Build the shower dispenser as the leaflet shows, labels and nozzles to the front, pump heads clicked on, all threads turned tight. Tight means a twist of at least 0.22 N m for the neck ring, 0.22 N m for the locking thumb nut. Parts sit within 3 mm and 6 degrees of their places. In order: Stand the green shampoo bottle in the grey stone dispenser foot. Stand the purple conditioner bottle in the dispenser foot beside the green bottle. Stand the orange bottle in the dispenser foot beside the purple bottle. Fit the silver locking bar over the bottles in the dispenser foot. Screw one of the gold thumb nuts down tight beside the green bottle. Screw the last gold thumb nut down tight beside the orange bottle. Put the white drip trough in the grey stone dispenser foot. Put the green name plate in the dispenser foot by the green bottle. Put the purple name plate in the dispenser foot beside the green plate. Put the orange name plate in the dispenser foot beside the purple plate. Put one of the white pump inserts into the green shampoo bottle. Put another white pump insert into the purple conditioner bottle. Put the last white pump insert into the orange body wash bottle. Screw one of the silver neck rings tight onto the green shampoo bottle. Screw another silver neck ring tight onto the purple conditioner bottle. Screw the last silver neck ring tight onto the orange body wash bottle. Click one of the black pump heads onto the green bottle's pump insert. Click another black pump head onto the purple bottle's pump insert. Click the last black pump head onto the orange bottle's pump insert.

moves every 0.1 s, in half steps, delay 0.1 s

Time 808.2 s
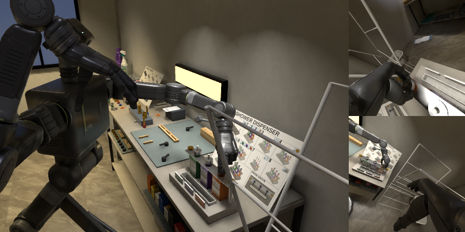C522 R461548386500600500597500525096t515488623i521606624m504606625r487607622l472604602e410565352 L542642464500600500520500598028t515475624i523432625m506431625r490457556l478458551e498593541

L498498500500540500500t499500500i500499500m500499500
L498498502500516498500t499501500i499498500m500498500
Lt499501500i500498500m500497500
Lt499501500i500497500m500497500
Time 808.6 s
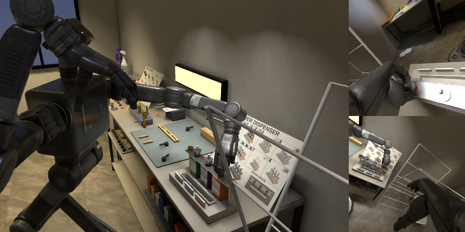C522 R461548386500600500597500525096t515488623i521606624m504606625r487607622l472604602e410565352 L542642464500600499545501589032t516478624i523431625m506430625r490457556l478458551e498592534

L500498502t499504500i500496500m500496500r500501501l500501501
Lt499504500i500496500r500500503
Lt500503500r500501505l500501504
Lt500501500r500504505
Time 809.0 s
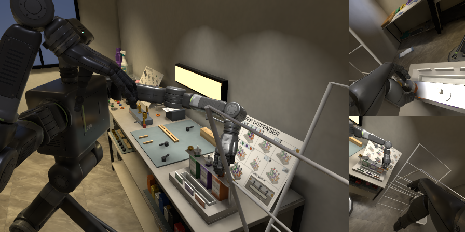C522 R461548386500600500597500525096t515488623i521606624m504606625r487607622l472604602e410565352 L542642464500600500545500589040t515481624i523426625m506425625r490457558l478459552e498592534

L498498504500488500500r500502506l501501506
L500498504500464500500r500501505l501500503
L500498504500440500500l500500503
L498498504500422500500l500500502
